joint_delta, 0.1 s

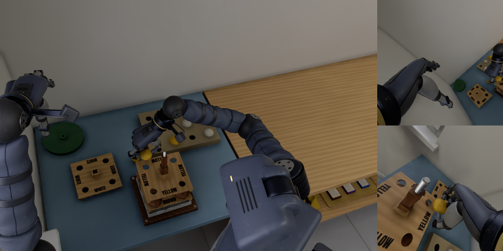R joints 57 41 -44 108 77 -81 -9, 514 -120 167, 1 0 -100, 46 89 0, 23, tips 17 20 107, 17 72 107, 6 45 63, -10 43 55, -22 42 51. L joints 108 26 -34 72 81 -99 4, 550 141 594, 24 -24 -94, -67 67 -34, 96, tips 15 12 123, 21 -106 124, 4 -106 125, -13 -107 122, -28 -104 102. Torso joints 702. Base. Camera -2 390 1199, 36 -53 -77, -78 -63 7

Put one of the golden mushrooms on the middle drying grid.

R500487494514511494494485t500505498i501492498m500500500r500499500l501500500 L500500500500500500500500
